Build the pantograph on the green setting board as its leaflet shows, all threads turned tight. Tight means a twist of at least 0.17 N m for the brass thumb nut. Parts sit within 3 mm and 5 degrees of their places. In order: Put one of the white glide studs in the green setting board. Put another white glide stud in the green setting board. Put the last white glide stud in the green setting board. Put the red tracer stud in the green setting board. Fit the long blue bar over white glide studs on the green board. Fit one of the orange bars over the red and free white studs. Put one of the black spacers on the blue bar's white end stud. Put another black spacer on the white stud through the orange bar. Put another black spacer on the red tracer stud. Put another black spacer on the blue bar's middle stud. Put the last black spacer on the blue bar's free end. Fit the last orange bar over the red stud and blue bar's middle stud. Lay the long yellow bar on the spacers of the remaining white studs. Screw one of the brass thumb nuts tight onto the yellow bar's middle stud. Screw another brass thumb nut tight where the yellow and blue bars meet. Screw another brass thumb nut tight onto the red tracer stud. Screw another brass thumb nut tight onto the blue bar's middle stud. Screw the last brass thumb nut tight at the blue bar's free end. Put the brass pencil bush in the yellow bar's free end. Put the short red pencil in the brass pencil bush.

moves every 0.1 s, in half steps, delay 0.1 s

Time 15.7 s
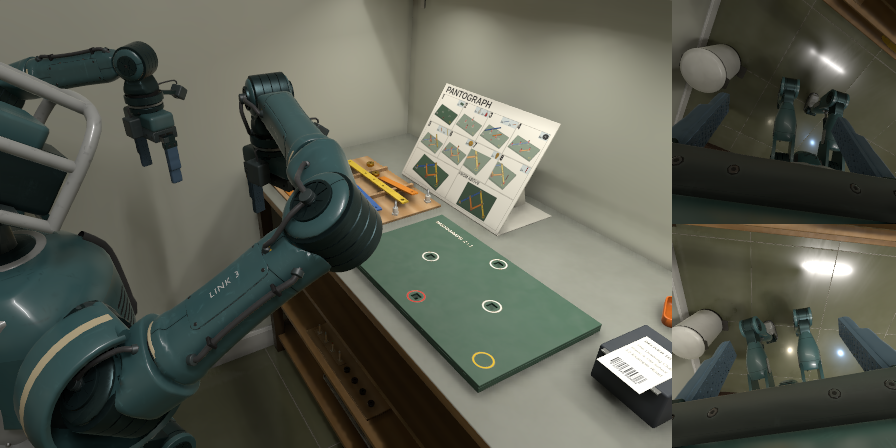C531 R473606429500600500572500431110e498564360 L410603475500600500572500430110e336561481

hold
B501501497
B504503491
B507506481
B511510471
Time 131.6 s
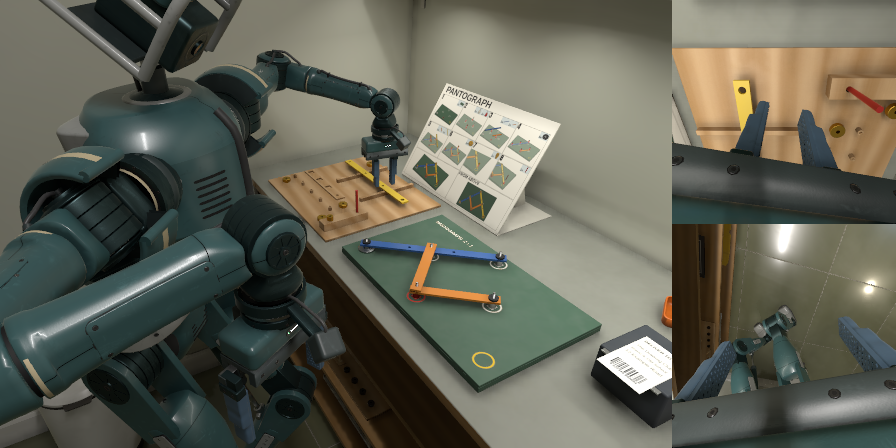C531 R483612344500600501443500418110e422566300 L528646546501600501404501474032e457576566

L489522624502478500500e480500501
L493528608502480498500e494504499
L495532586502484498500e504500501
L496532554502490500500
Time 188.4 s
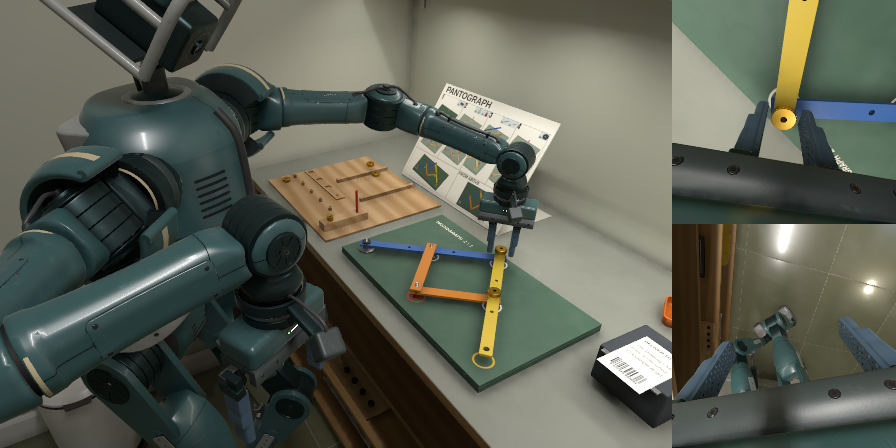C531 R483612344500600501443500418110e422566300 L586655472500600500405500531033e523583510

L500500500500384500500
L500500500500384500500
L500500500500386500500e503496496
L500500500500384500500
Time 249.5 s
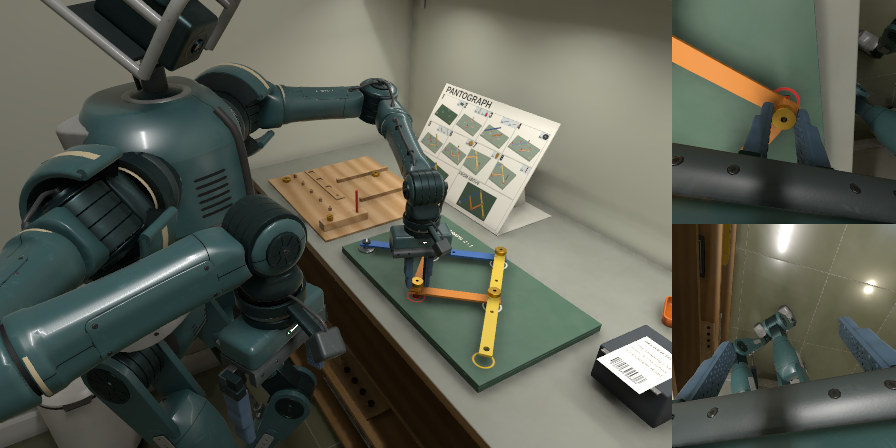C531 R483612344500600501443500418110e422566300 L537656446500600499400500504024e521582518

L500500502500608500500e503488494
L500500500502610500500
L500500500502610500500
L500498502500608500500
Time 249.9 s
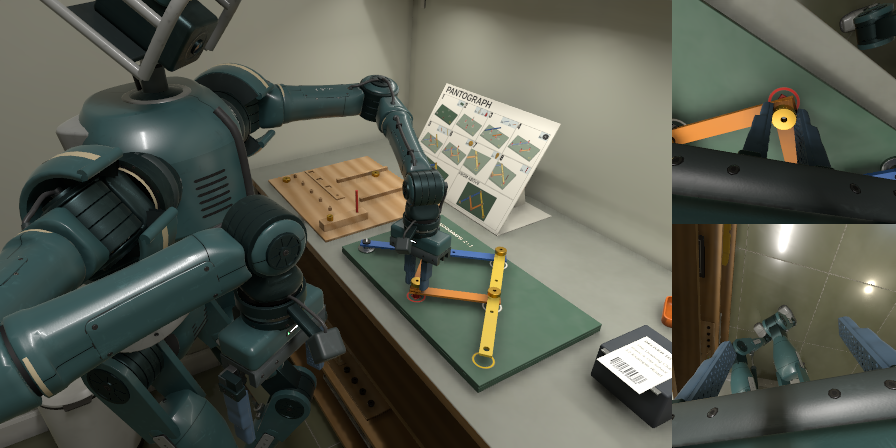C531 R483612344500600501443500418110e422566300 L537656446500600499435500576024e521580517

L502500502500610500500e500492500
L502500500500608500500
L500500500500574498500
L498500500500530500500
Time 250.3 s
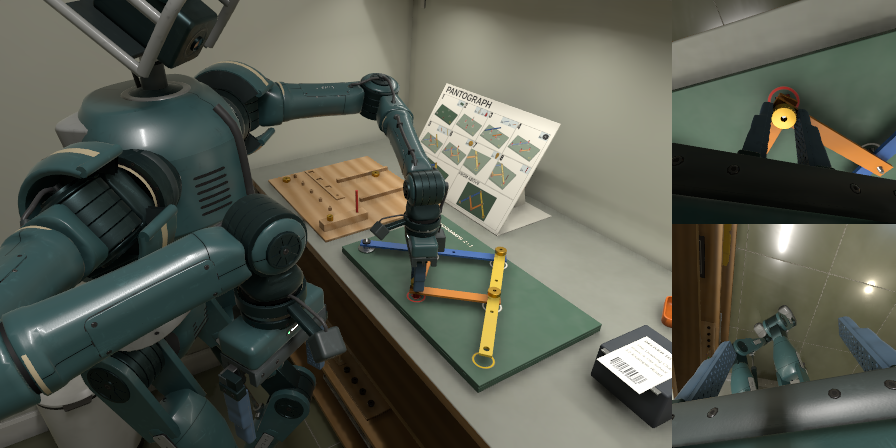C531 R483612344500600501443500418110e422565300 L537656446500600500517500599024e521579517

hold
hold
L500500500500536500500
L500500500500572500500
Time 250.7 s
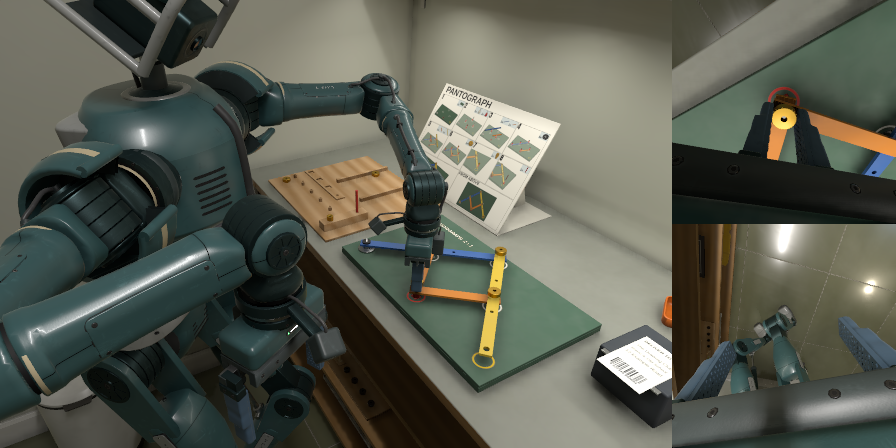C531 R483612344500600501443500418110e422565300 L537656446500600500524500597023e521579517

L500500500500586500500
L500500500500580500500e500494502
L500500500500552500500
L500500500500520500500
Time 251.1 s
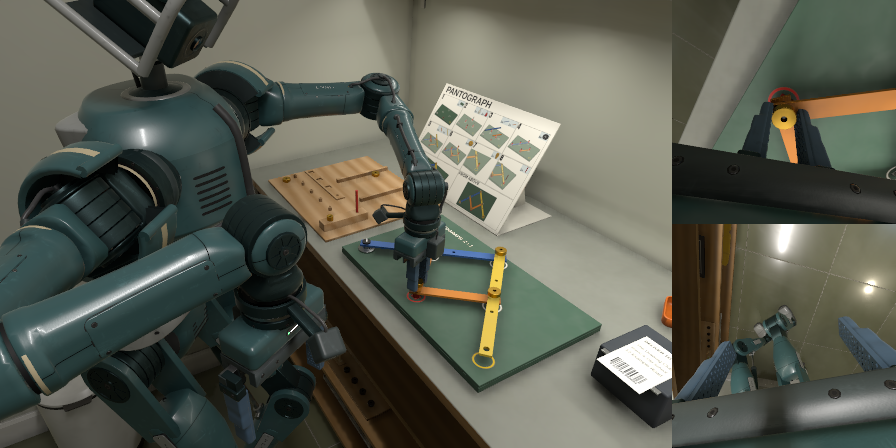C531 R483612344500600501443500418110e422565300 L537656446500600500572500570025e521578517

hold
L500500500500502500500
hold
L500500500500502500511
hold
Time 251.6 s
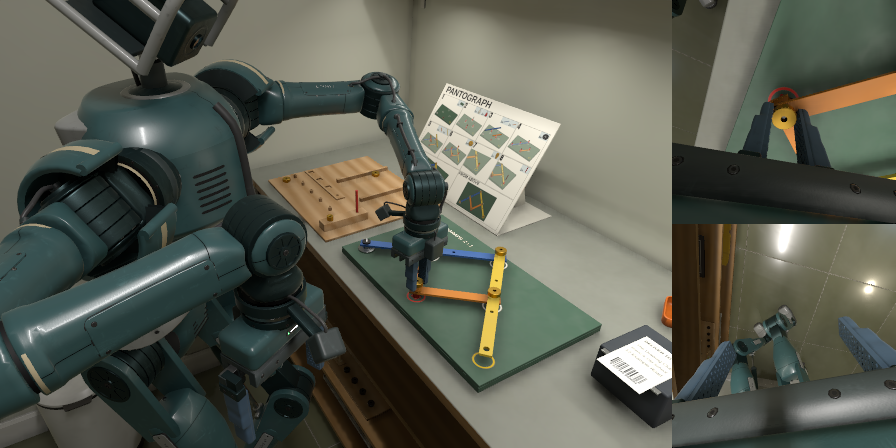C531 R483612344500600501443500418110e422565300 L537656446500600500577500563024e521578517

hold
hold
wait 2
L500474500
L497450506500496500500
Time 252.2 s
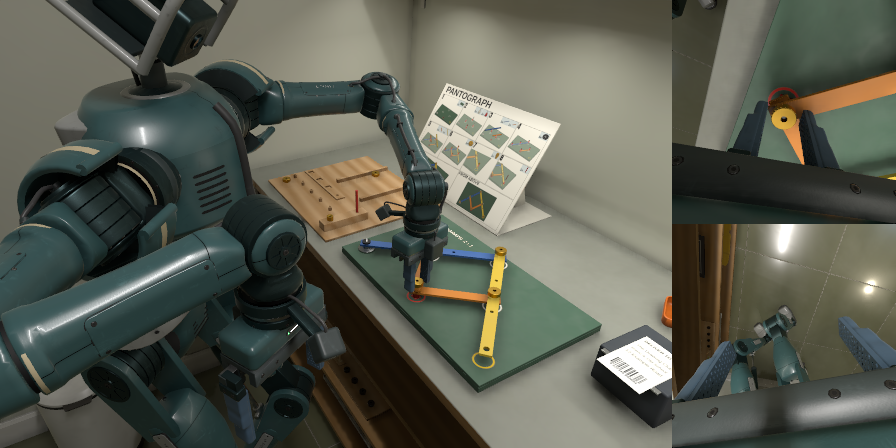C531 R483612344500600501443500418110e422565300 L537656446500600500578500563035e521578517

L483446534500478500500
L464454563500458500500
Re498500500 L453466584500442500500e454478586
L447476595500434500500e439484596
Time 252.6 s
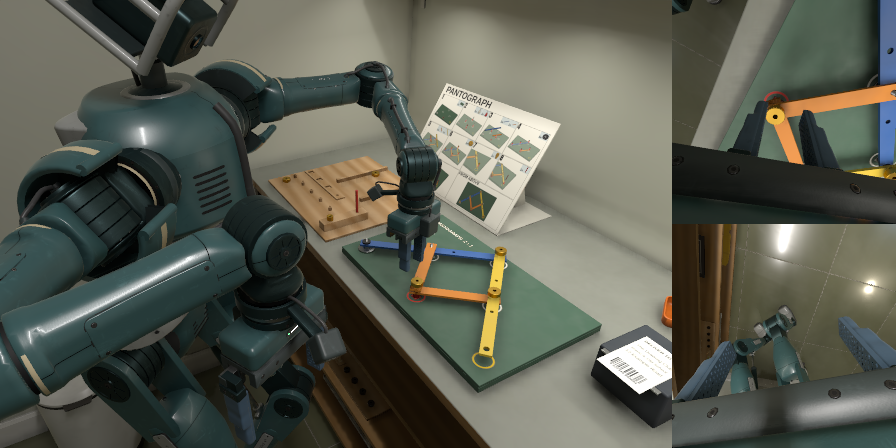C531 R483612344500600501443500418110e422565300 L533645453500600500567500575035e517573525

L446484597500430502500e429494592
L444488597502428502500
L446490597502426502500
L450494598502426502500
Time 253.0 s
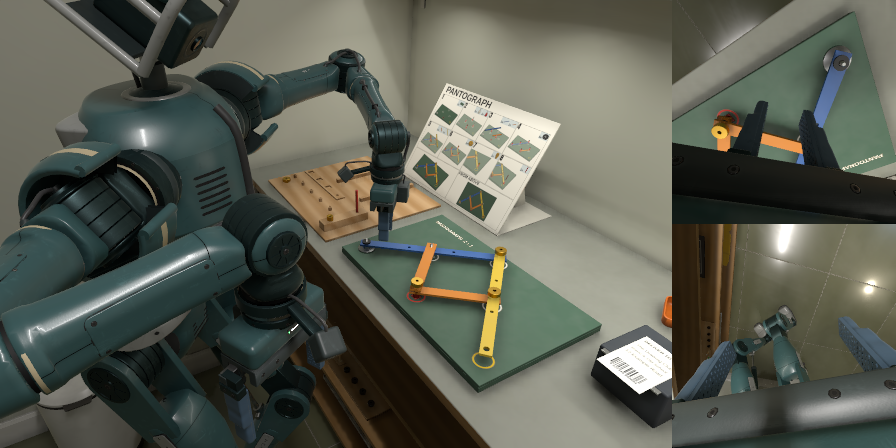C531 R483612344500600501443500418110e422565300 L522640474500600499520501598035e502571546

L468494600502424500500
L484496603500424500500
L485496607500426502500
L479498608502428502500
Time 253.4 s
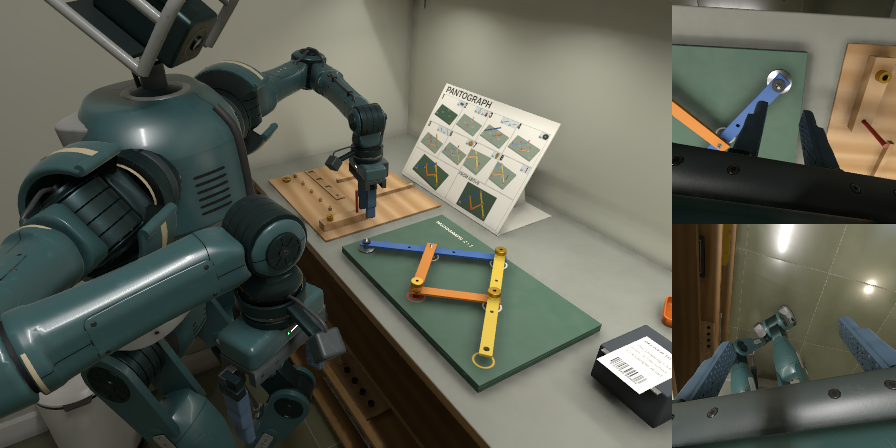C531 R483612344500600501443500418110e422565300 L514639496500600499463501593035e477574561

L467498606502430500500e371516522
L457500607502430500500e367518512
L448500599502432500500e371516498
L439500594502432502500e370510488
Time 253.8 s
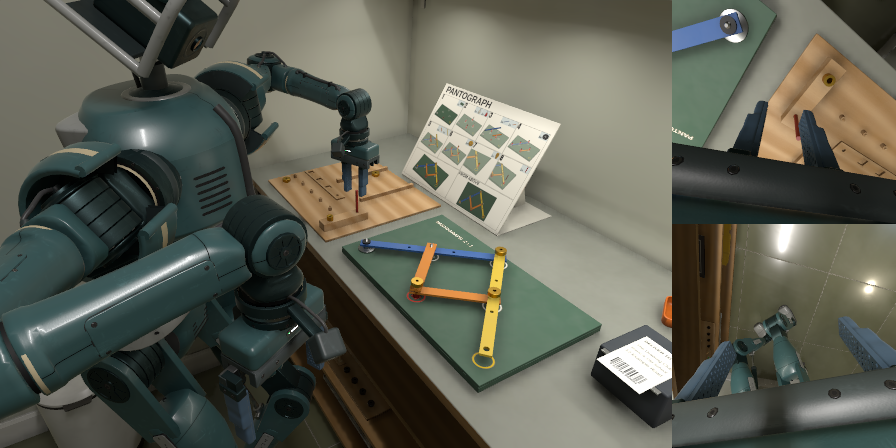C531 R483612344500600501443500418110e422565300 L506638523500600500416500555035e441578566

L430502586500432500500e375510472
L423504581502430500500e376508463
L420506571502428502500e390510455
L425508567502426502500e402504452
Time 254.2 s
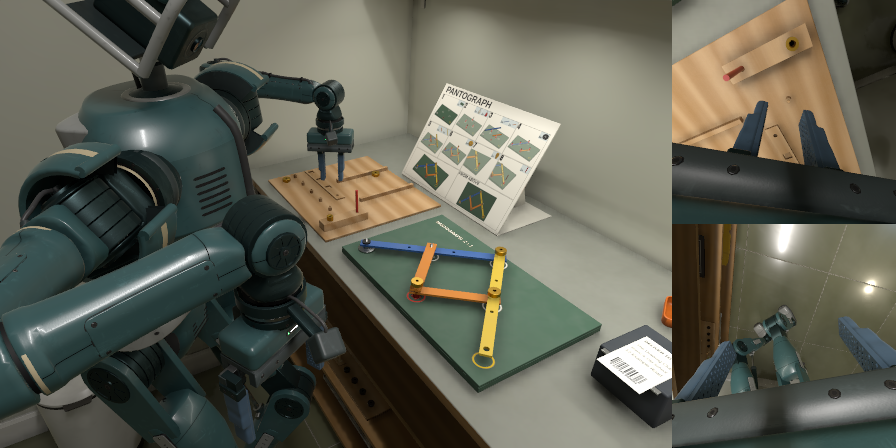C531 R483612344500600501443500418110e422565300 L492638540500600500401500511035e420579561

L446510587502434500500e433504461
L471508607500444500500e469506479
L481510621500446500500e489506492
L479514622502448500500e500502500
